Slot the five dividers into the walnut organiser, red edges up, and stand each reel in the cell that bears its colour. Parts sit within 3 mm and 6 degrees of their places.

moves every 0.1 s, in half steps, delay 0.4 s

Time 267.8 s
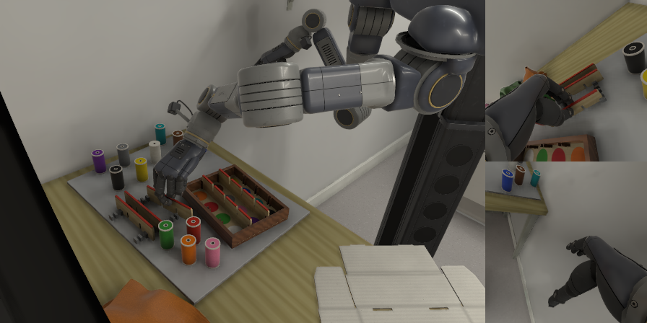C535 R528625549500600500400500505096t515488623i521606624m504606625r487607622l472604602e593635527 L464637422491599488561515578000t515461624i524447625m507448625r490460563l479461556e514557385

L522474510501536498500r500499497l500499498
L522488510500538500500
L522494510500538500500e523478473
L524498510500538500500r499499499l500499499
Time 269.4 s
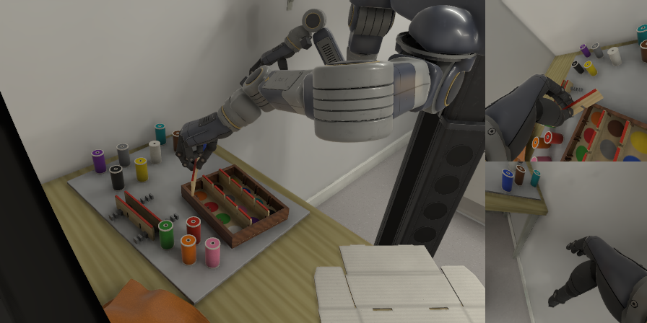C535 R528625549500600500400500505096t515488623i521606624m504606625r487607622l472604602e593635527 L480621430487599501599513492000t515461624i524448625m506448625r490458556l478458551e538546356

L523500512500538500500e528502481
L523500512501538498500e525506482
L522500510501538498500e521500487
L522502510500540500500e514494493
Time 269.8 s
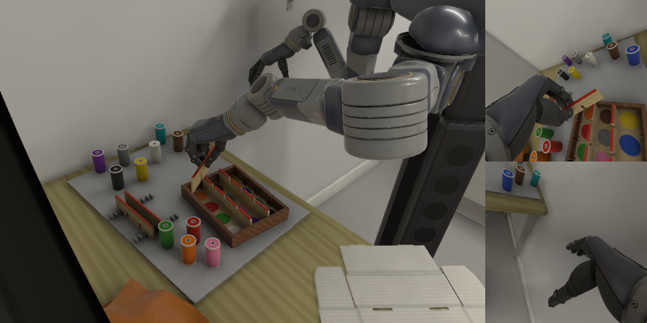C535 R528625549500600500400500505096t515488623i521606624m504606625r487607622l472604602e593635528 L485621432487599504592513464000t515461624i524448625m506448625r490458556l478458551e545546351

L522508510500538500500e509496495
L519514511500534500500e502508496
L516520509499528502500e500520496
L513526506499518502500e497522497
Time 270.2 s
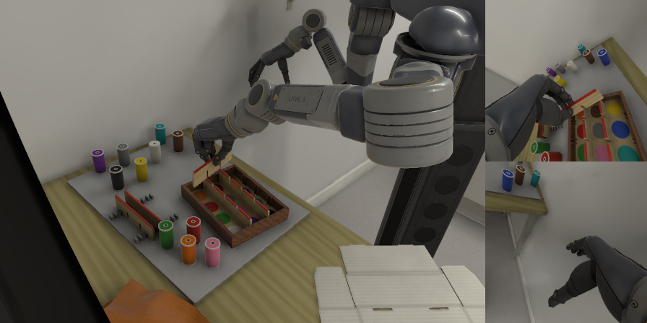C535 R528625549500600500400500505096t515488623i521606624m504606625r487607622l472604602e593635527 L490622435490599509575513436000t515461624i524448625m506448625r490458556l478458551e549547349

L508522501500508500500
L504512502
hold
hold
